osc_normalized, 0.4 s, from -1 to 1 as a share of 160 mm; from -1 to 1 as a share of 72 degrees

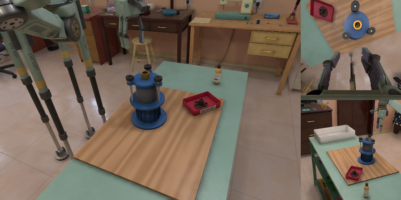R 559 87 316, 1 0 -100, -15 -99 0, 62. Base. Camera 1096 -421 572, -56 59 -58, 76 65 -6

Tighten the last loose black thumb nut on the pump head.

[-0.036, -0.008, 0.018, 0.000, 0.000, 0.000, -0.17, 0.000, 0.000, 0.000]
